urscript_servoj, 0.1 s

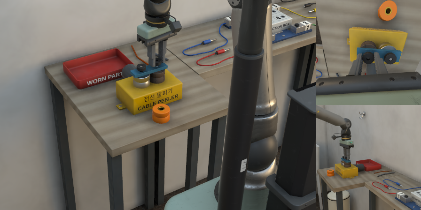R joints 3 6 6 108 -1 66 -6, 460 22 128, 0 0 -100, -16 99 0, 27. Torso joints 391. Camera -680 709 911, 70 -42 -58, -51 -86 1
servoj([0.0500, 0.1053, 0.1108, 1.8917, -0.0135, 1.1471, -0.0966])
rq_move(194)
set_torso([0.391])

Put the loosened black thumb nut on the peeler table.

servoj([0.0753, 0.1068, 0.1404, 1.8847, -0.0181, 1.1524, -0.5700])
rq_move(255)
